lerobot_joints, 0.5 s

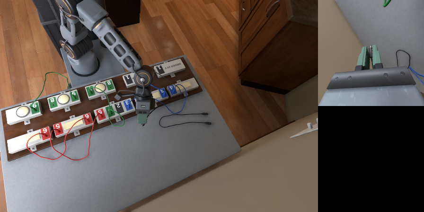R joints -28 14 107 -47 43 -8, 541 147 142, 58 -26 -77, -71 31 -63, 11. Torso joints 403. Base. Camera 774 31 867, -33 26 -91, 41 91 11
{"j1.pos": -27.6, "j2.pos": 14.3, "j3.pos": 106.5, "j4.pos": -47.0, "j5.pos": 42.8, "j6.pos": -7.7, "grip.pos": 12, "t1.pos": 403.3, "forward.pos": 0.0, "left.pos": 0.0, "turn_left.pos": 0.0}

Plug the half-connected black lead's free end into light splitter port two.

{"j1.pos": -22.6, "j2.pos": -1.6, "j3.pos": 124.3, "j4.pos": -31.3, "j5.pos": 34.4, "j6.pos": 16.2, "grip.pos": 0, "t1.pos": 403.3, "forward.pos": 0.0, "left.pos": 0.0, "turn_left.pos": 0.0}
